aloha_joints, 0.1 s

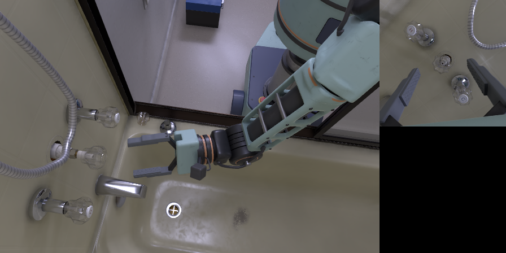R joints 15 80 -18 87 -124 73 -63, 581 -473 820, 31 -95 9, -47 -8 88, 80. Torso joints 141. Camera 730 -337 1373, -40 -6 -92, -15 99 0
[0.257, 1.401, -0.309, 1.511, -2.165, 1.273, -1.103, 1.00, 0.141]

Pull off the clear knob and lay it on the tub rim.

[0.261, 1.471, -0.375, 1.457, -2.239, 1.296, -1.110, 1.00, 0.142]
